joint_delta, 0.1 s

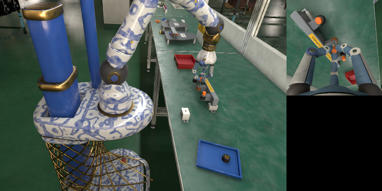R joints -10 20 15 105 -6 56 -96, 461 161 906, 0 0 -100, -54 84 0, 9, tips 0 -12 146, 11 6 146, -11 7 146. Torso joints 444. Base. Camera 178 -663 1362, 0 82 -57, 100 3 4

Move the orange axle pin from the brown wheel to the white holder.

R510476502499508524488511t500522486i474485479m527483478
